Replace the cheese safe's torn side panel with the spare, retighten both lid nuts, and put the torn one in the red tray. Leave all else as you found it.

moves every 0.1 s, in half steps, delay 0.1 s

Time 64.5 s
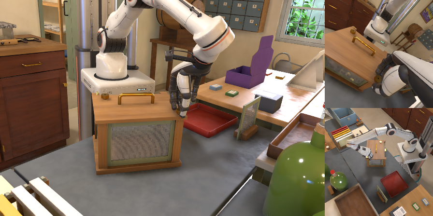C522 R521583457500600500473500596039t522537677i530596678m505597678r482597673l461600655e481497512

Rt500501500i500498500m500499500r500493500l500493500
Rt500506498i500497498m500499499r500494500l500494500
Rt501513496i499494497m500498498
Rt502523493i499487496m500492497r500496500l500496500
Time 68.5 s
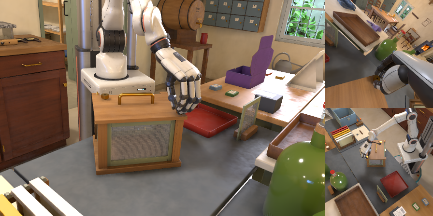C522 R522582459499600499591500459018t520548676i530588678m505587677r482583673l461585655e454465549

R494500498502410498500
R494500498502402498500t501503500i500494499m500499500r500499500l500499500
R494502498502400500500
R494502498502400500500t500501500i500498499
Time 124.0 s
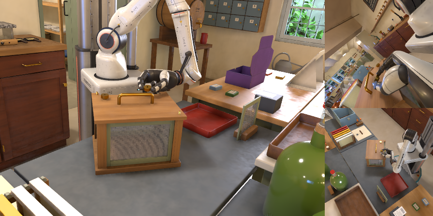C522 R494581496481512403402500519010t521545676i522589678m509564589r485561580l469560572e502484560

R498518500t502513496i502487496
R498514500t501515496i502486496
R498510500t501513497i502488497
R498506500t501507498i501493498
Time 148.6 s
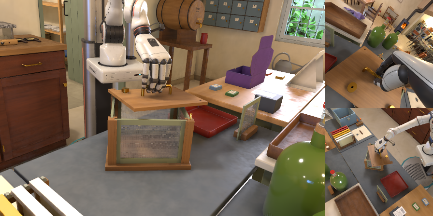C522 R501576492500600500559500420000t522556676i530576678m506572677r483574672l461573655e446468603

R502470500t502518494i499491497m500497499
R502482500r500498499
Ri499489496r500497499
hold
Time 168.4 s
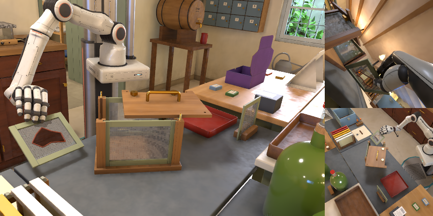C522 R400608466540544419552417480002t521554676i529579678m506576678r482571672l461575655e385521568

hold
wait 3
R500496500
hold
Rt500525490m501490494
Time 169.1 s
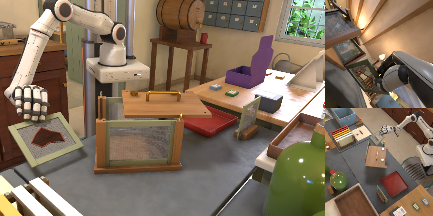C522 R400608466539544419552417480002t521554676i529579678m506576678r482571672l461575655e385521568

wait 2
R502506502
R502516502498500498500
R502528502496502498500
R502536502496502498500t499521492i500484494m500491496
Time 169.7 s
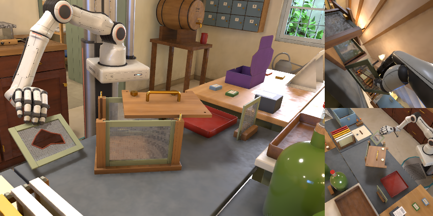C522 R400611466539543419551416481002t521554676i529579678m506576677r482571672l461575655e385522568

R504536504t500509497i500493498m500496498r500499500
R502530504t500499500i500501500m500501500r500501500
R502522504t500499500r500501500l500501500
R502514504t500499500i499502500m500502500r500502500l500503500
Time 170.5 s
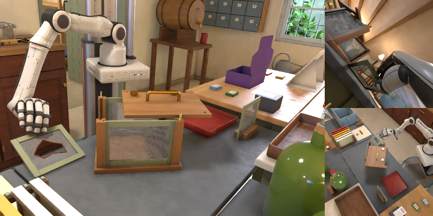C522 R400621467539541418550415482009t521551676i529582678m505579678r482575672l461578655e383533565

R500518504t500487500i501508500r501511500
R500518504t501495500i501500500m500501500r500507501l500505500
R500520504t501494500i501503500m500503500r500510501l500506500
R502522504i500502500r500507500l500504500
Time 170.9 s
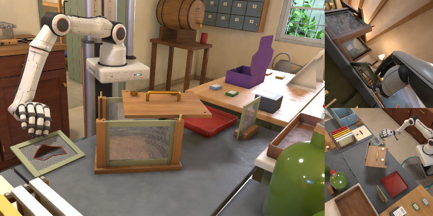C522 R400626467540541418550415482030t521538676i530589678m505589678r482587672l460591655e383536565

R502524504t500491500i500508500m500508500r500509500l500509500
R502528502
R500530502
R498528504t500499500
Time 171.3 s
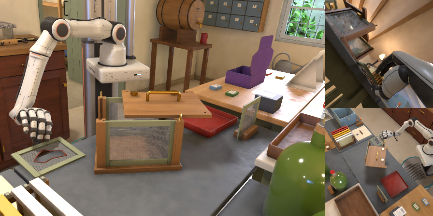C522 R400632467540541418550415482046t522529676i530597678m505597678r482597673l460601655e382542565

R489522513t500502500
R474512524t500506500
R462502532t500506500
R458500535
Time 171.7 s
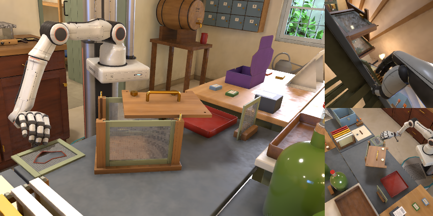C522 R396636471539541418550415482043t522533676i530597678m505597678r482598673l460601655e380547566

R460494536t500502500
R462486534
R475468522
R487450511
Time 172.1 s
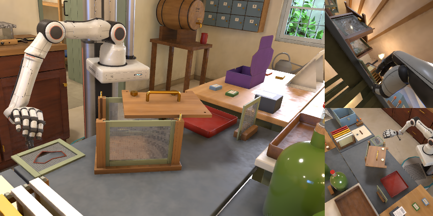C522 R387635478539541418550415481040t522535676i530597678m505597678r482598673l460601655e374546571

R498446502
R502452498
R504472498
R504488498
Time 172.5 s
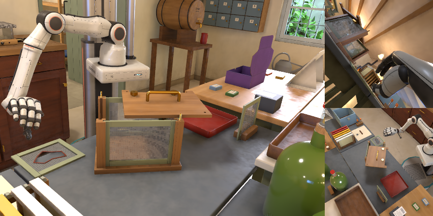C522 R386624478539542418550416481040t522536676i530597678m505597678r482598673l460601655e374536572

hold
hold
R502486502i500497500m500499500r500498500l500498500
R504468502500500502500t500502500i500497499l500497500
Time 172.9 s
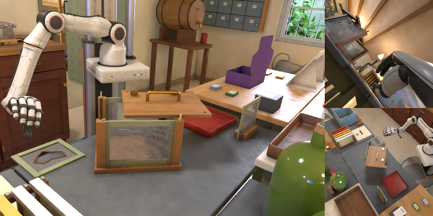C522 R386624478539542418550416481040t522536676i530597678m505597678r482598673l460601655e374535572

R510444503504500504500t500511498i500493498m500497499r500498500
R520424503506500506500t499500500i500499500m501500500
R532408506507500508500t500507499i500496500m500498500
R544402509507498508500t500496501i500503501m500500501
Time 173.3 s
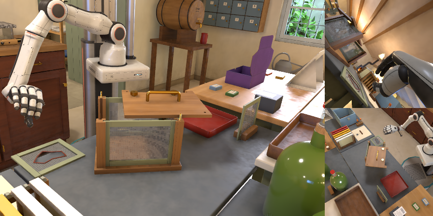C522 R389611479537545419553418479032t521540676i530592678m506595677r482595673l460598655e377522574

R555404513509498511500t500505500i500498500m500499500
R563410514509500511500t500496501i500503500
R575416517507498510500i500502500
R579426519509498509500
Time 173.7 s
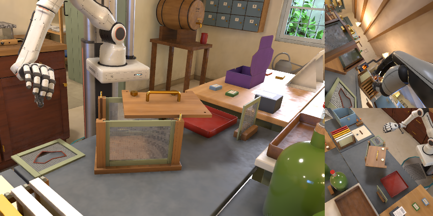C522 R402591482533554422559424473031t522541676i530593678m506594678r482595673l460598655e389497581

R585430519509498509500
R591434520509498511500
R597442520507500510500
R599446522507500510500
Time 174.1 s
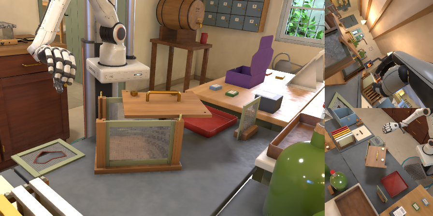C522 R420578486528562426565431467035t522538677i530594678m506594678r482595673l460598655e406479592

R599452522509498511500
R601454522509498509500
R603460524507498508500
R605462525507498510500
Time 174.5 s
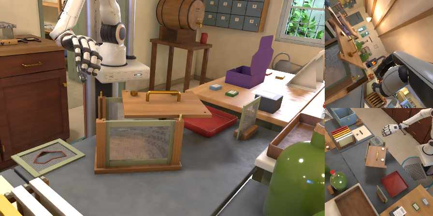C522 R442568491523569431570439463035t522538677i530594678m506594678r482595673l460598655e422467606

R605466523509500511500
R607468523509500509500
R607472525507498508500
R605474525507498508500
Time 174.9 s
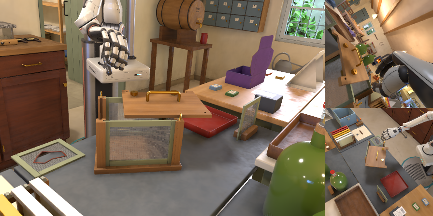C522 R464562496516575436575448458035t522538677i530594678m506594678r482595673l460598655e433462623

R609476525509498509500
R611480525509498509500
R609482523507498508500
R609484523507498508500
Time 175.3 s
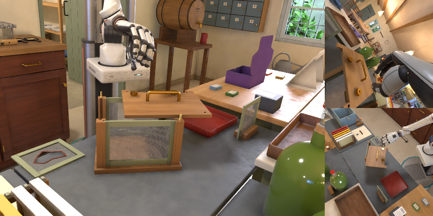C522 R487558502510580441578458455035t522538677i530594678m506594678r482595673l460598655e435461634

R609486523507498508500
R607490523509498509500
R603492522507498508500
R591494518506500506500
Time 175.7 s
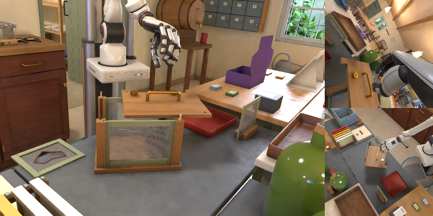C522 R510556507503585447581467452035t522538677i530594678m506594678r482595673l460598655e436461634

R559498512504500504500
R532498506502498500500
R518500505500498498500
R516500505502498498500
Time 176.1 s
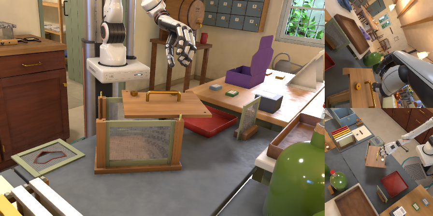C522 R521556510499586450583472451035t522538677i530594678m506594678r482595673l460598655e439461630

R518502505502498500500
R516498503500500502500
R514498503
R516498503500502500500
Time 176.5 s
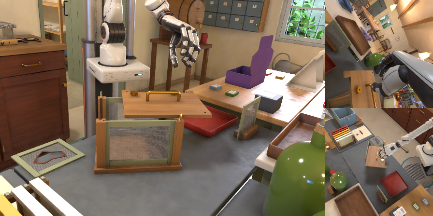C522 R525556511499587451583474451035t522538677i530594678m506594678r482595673l460598655e440461629

R516498505
R530498508500500502500
R559502514504500506500
R591504520507500508500
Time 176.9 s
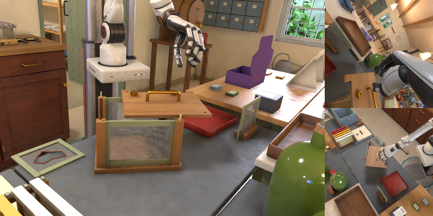C522 R531556512497588452583476450035t522538677i530594678m506594678r482595673l460598655e442462627

R603506524509500511500
R605506525509500511500
R605508525507500508500
R605512525507498508500
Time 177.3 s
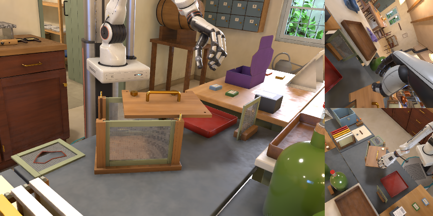C522 R553558517489590458584487448035t522538677i530594678m506594678r482595673l460598655e454465619

R603516524507498508500
R603520522509500509500
R603524522509500509500
R601528522508498506500
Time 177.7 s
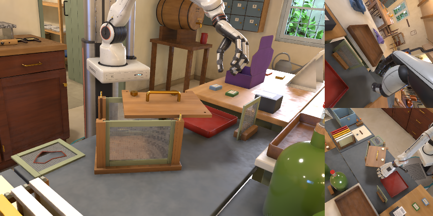C522 R576562523481592465585498447035t522538677i530594678m506594678r482595673l460598655e471473612

R597534522508498506500
R591544522508500506500
R587554519508500506500
R573560515506498506500
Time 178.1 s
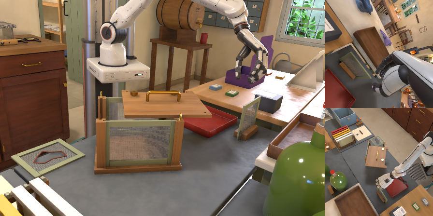C522 R597572528474592472584508447035t522538677i530594678m506594678r482595673l460598655e491488606

R557564512504498504500
R538558508
R522540505
R510522501
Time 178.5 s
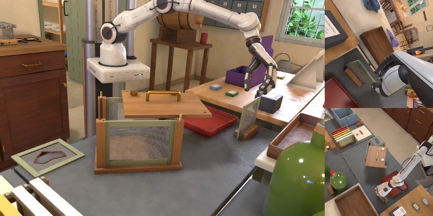C522 R609585531470592475584513448035t522538677i530594678m506594678r482595673l460598655e504506603

hold
hold
hold
R496498500500500500500
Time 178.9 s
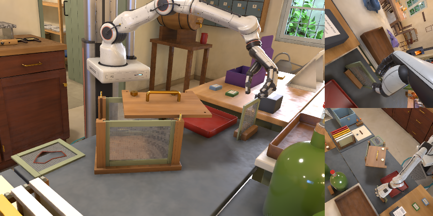C522 R610587531471592474584512448035t522538677i530594678m506594678r482595673l460598655e505507603

hold
R498504500
R500512498
R502524496
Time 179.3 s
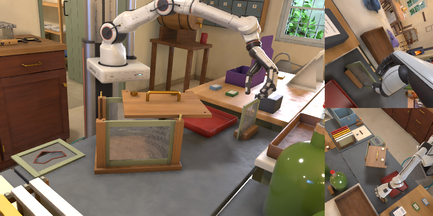C522 R610588531471592474584512448035t522538677i530594678m506594678r482595673l460598655e505508603

R502532496500498500500
R500534498
R498530500
R498520500
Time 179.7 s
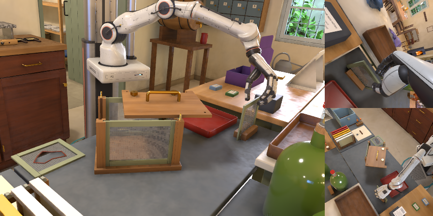C522 R611595530470592474585513449035t522538677i530594678m506594678r482595673l460598655e507511602

R496514500
R496508500
hold
hold
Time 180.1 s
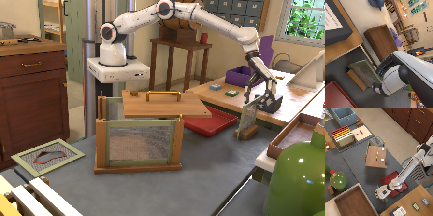C522 R611599530471592474585512449035t522538677i530594678m506594678r482595673l460598655e507512601

Rt500502500i500499500m500499500r500498500l501498500
Rt500505500i500496500m500496500r500495500l501494500
Rr500495500
Rt500504500i500496500m500496500r500495500l500495500
Rt500504500i500496500m500496500r500495500l500495500
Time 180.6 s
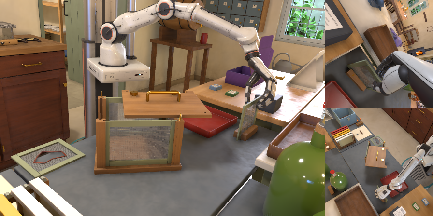C522 R611598530471592474585512449027t522543677i530591678m506591678r482591673l461593655e507512601

Rt500504500i500496500m500496500r500495500l500495500
Rt499504500i500496500m500496500r500495500l500495500
Rt499504500i500496500m500496500r500495500l500495500
Rt500504500i500496500m500496500r500495500l500495500
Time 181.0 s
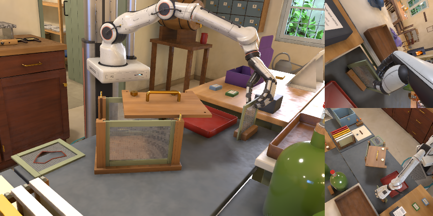C522 R611598530471592474585512449017t521547677i530586678m506586678r482584673l461586655e507512601

Rt500504500i500495500m500496500r500495500l500494500
Rt500504500i500495500m500496500r500495500l500494500
Rt500504500i500495500m500496500r500495500l500495500
Rt499500500i500499500m500495500r500495500
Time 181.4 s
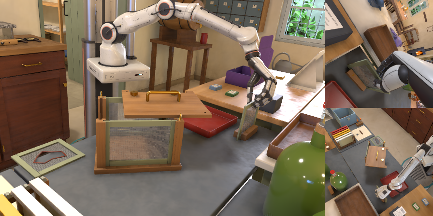C522 R611598530471592474585512449008t521552677i530581678m506581678r482578673l461579655e507512601

R498498502t500499500m500495500
Rm500495500
Rt501510497i500494498m500499499l500499500
Rt502523493i499489497m500498498
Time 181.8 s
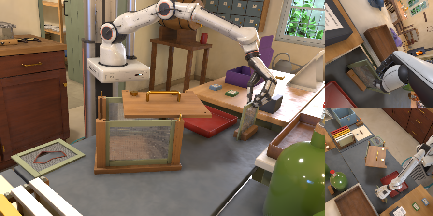C522 R611598530471592474585512449006t521550677i530580678m506575678r482574673l461577655e507512601

Rt503533487i499484494m500495496
Ri499483493m500493496
R496492502i499481493m501491496r501495498l500499500
R496486502t503529489
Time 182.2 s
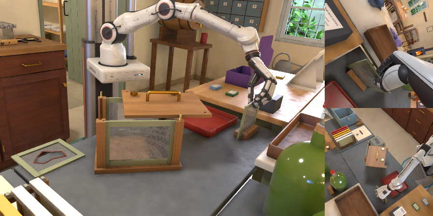C522 R611599530471592474585512449002t521555676i530580678m505577677r482574673l461576655e507512601

R498476500
R498468500i498481492
R498458500
R498454502
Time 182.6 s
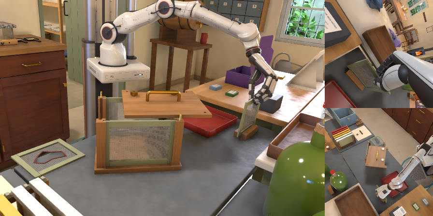C522 R611594530471592474585512449002t522555676i530579679m506576677r483572672l461575655e507511602

R498458502
R496470502
R496484500
R498492500
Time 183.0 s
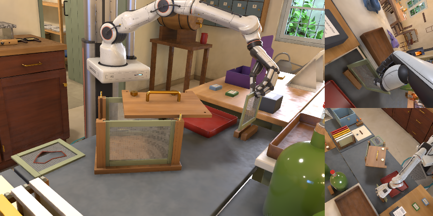C522 R611586530471592474585512449002t522555676i530579678m506576677r483572672l461575655e506509602

hold
hold
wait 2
R496496502
R494496502
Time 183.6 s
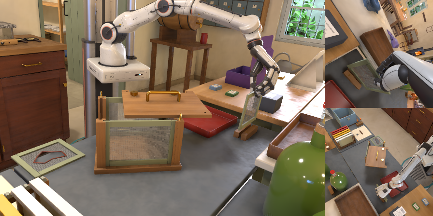C522 R611586530471592474585512448002t522555676i530579678m506576677r483572672l461575655e506509602

hold
hold
hold
R494484498500498498500
R490468493
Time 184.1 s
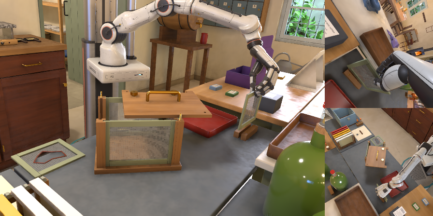C522 R611586530471592474585512449002t522555676i530579678m506576677r483572672l461575655e506508602

R483444487500494500500
R473428480500490500500
R460414469500488498500
R446410465500488498500
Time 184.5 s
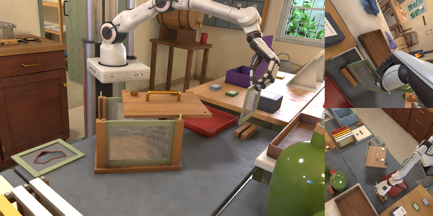C522 R608576527472592472587512453002t522555676i530579678m506576677r483572672l461575655e502503602

R432414460500488500500
R422420459500486500500
R414430459502486500500
R409436456502486500500
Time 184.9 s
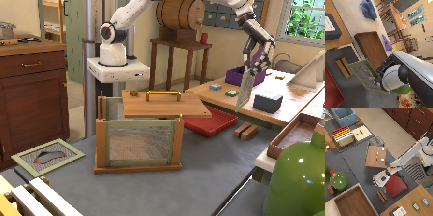C522 R594558518476592468592511462002t522555676i530579678m506576677r483572672l461575655e490490601

R406446458500488500500
R402452460500488500500
R400456460500486500500
R398460460502486500500
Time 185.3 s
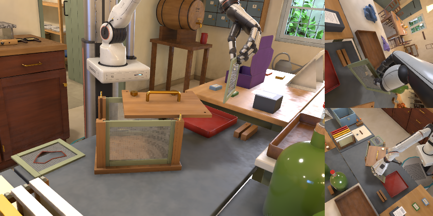C522 R574546509480592466595510472002t522555676i530579678m506576677r483572672l461575655e475479601

R398466462502488500500
R398468462500488500500
R396472463500486502500t502529488i499480492m500492496r500498499
R396476463502486502500
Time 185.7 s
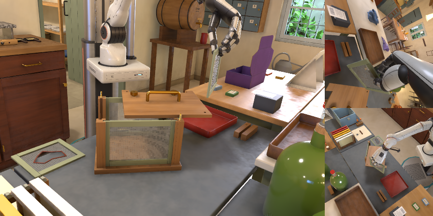C522 R553539500484592463598510482002t522555676i530579678m506576677r483572672l461575655e463473602

R400480466502488500500
R398480466500488500500
R398484468500486500500
R400486468500486500500
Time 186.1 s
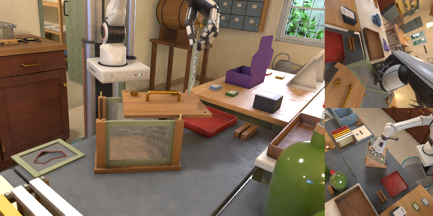C522 R531534492488591461599510493002t522555676i530579678m506576677r482573673l461575655e453470603

R400492470502488502500
R400494470502488502500
R394496467500486502500
R394498469500486500500
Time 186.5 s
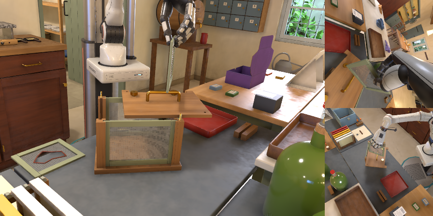C522 R510532485493591460599510504002t522555676i530579678m506576677r482573673l461575655e447469601

R390502469500484502500
R390506469502484502500
R386512469502484502500
R386520469500484502500
